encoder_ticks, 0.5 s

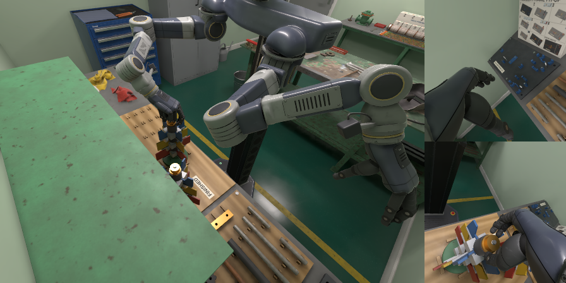R joints 13 87 -92 75 124 -80 -83, 399 40 261, 0 0 -100, -77 64 0, 38, tips 15 20 124, 24 73 125, 6 74 126, -10 40 66, -21 39 60. L joints 28 86 57 105 -71 -93 -35, 179 620 423, 0 0 -100, 2 -100 0, 96, tips 15 12 123, 21 -106 124, 4 -106 125, -13 -107 122, -28 -104 102. Torso joints 731. Base. Camera 584 617 791, -38 -56 -74, -86 50 7
2196,3033,999,2896,3458,1132,1106,38,15,20,124,24,73,125,6,74,126,-10,40,66,-21,39,60,2365,3030,2699,3243,1235,988,1655,96,15,12,123,21,-106,124,4,-106,125,-13,-107,122,-28,-104,102,731,0,0,2048

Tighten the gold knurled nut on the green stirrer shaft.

2002,3048,991,2703,3420,831,665,39,15,20,124,24,73,125,6,74,126,-10,40,66,-21,39,60,2365,3034,2694,3244,1230,984,1654,96,15,12,123,21,-106,124,4,-106,125,-13,-107,122,-28,-104,102,728,0,0,2048
